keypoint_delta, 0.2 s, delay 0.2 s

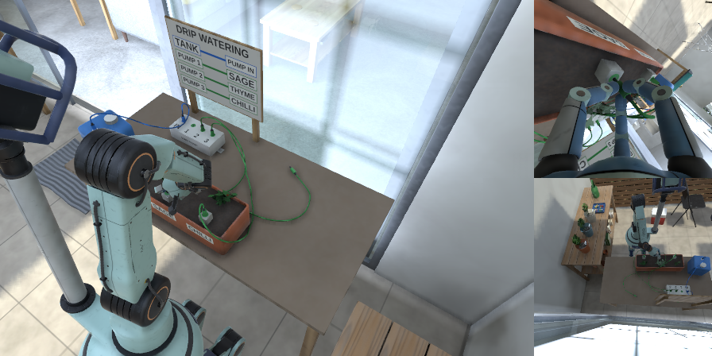R -323 911 710, -56 73 40, -62 -68 39, 10, tips 0 -15 147, 13 1 144, -11 3 144. Base. Camera 1855, 0 77 64, 100 0 0

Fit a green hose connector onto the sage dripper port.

R500506500493493504506507496t500502499i483498491m515496491 B500500500
